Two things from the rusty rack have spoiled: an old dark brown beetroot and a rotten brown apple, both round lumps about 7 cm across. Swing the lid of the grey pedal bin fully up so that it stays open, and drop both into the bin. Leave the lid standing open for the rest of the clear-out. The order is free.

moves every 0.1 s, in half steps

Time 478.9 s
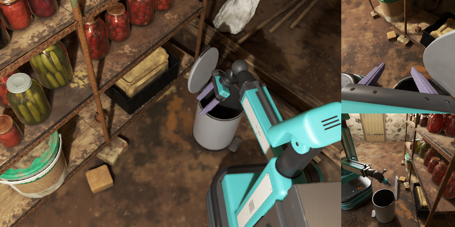C557 R547837478446582482496519598094e595782468

R403478445497498490500
R398484454501500494500
R394490465506502499500
R388502478511504505500
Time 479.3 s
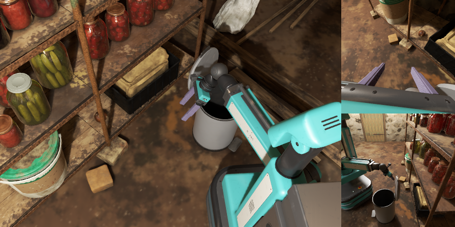C557 R525835469449585484497517598094e575778460

R386512492514506510500
R386522508514508512500
R388528522512508514500
R390532534512508514500
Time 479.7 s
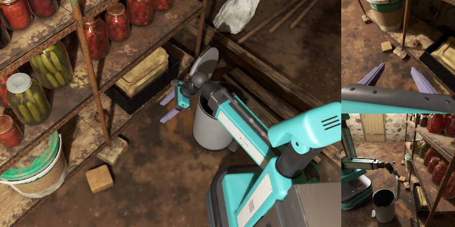C557 R501840471443582494501508600094e558782455

R393538540512508512500
R397540543510508511500
R400542547510508511500
R400544549509508509500
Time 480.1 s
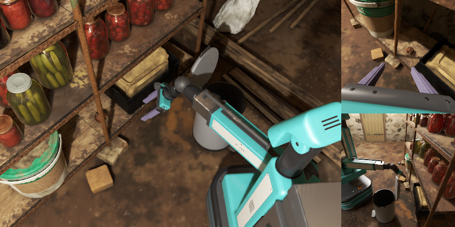C557 R480848480437578503506501600094e542792459

R402546550509508507500
R404548550508508503500
R406550550508508503500
R408552549506508501500
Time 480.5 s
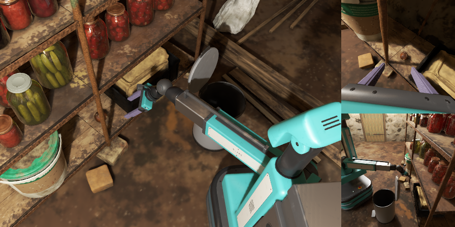C557 R459858490436576511511496599094e524801464

R408554547506510501500
R410560547506512499500
R413564543504514497500
R421574538500518498500
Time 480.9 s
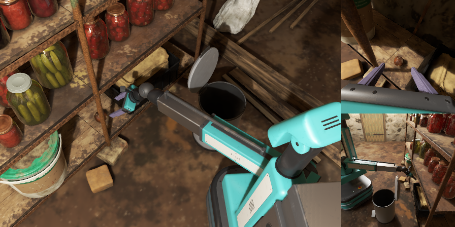C557 R440871499438577518520493598094e505812470

R428578531498522500500
R443582524494526501500
R458576516492526503500
R475562508494522503500
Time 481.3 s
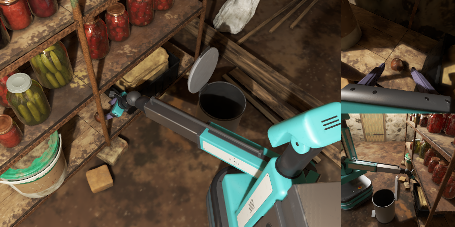C557 R429887504441577525537498593094e490826471

R486542502496516503500
R494520499
hold
R500500500498500500500
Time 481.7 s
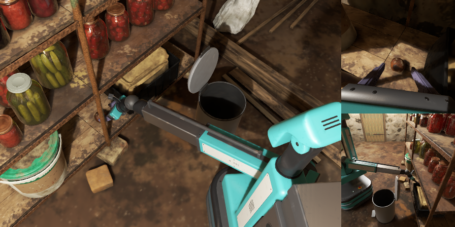C557 R428891504442577527542499591094e488832470

hold
R500500500500500500500
R493510505500498498500
R480532513499496496500
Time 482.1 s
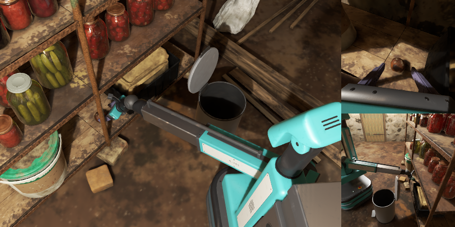C557 R427893504442577526541500591094e487832470

R469548521497494496500
R464554519497494496500
R466548517497496496497
R469538512
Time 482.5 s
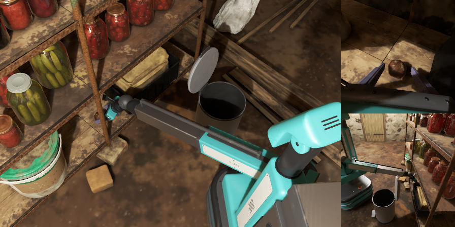C557 R420903508444579523538500593094e479840477

R477530509500498498500
R483526506
R488518504500500500497
R494506501500500500500
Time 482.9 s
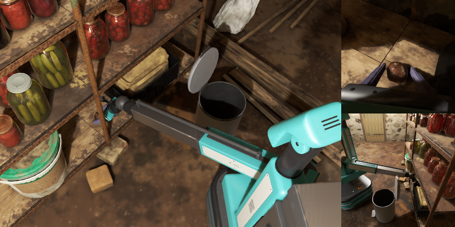C557 R416908509444580523537500593088e475845479

R500500500500500500497
hold
R500500502500500500497
hold
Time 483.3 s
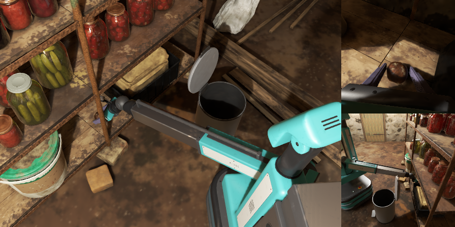C557 R416908510444580523537500593082e475845479

R500498500500500500497
hold
R500500500500500500497
hold
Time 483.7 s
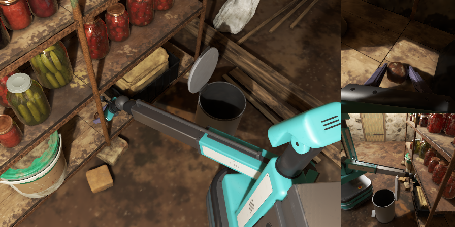C557 R416908510444580523537500593076e474845479

R500500500500500500497
hold
R500500500500500500497
hold
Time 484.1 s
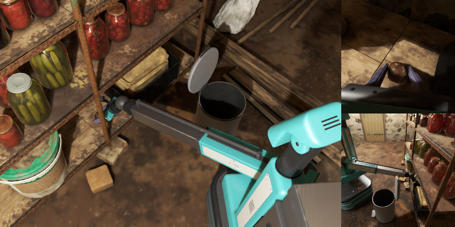C557 R416908510444580523537500593070e474845479

R500500500500500500497
hold
hold
R500500500500500500497
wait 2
R504488499501496496500
R508472499501492494500
R518448497503486492500
